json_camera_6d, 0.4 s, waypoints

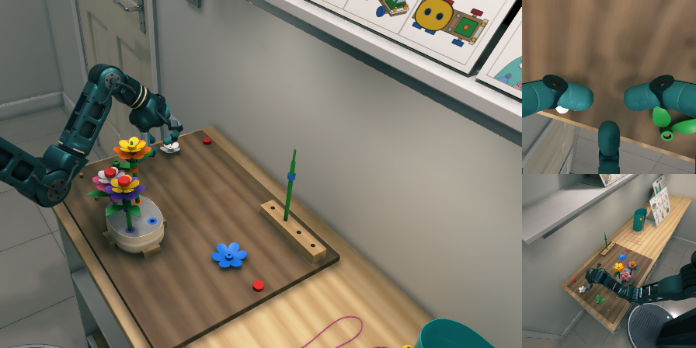R -269 -72 1281, 5 69 72, -94 27 -19, 29, tips 0 -23 137, 19 11 137, -19 11 137. Base. Camera 1634, 7 -79 -61
{"arm": {"position": [-0.269, -0.072, 1.281], "rotation": [0.324, 0.672, -0.665, -0.945, 0.267, -0.190], "gripper": 0.029, "thumb": [0.000, -0.023, 0.137], "index": [0.019, 0.011, 0.137], "middle": [-0.019, 0.011, 0.137]}, "base": [0.000, 0.000, 0.000]}

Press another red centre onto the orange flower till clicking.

{"arm": {"position": [-0.270, -0.056, 1.293], "rotation": [0.324, 0.672, -0.666, -0.945, 0.267, -0.191], "gripper": 0.029, "thumb": [0.000, -0.023, 0.137], "index": [0.020, 0.011, 0.137], "middle": [-0.020, 0.011, 0.136]}, "base": [0.000, 0.000, 0.000]}
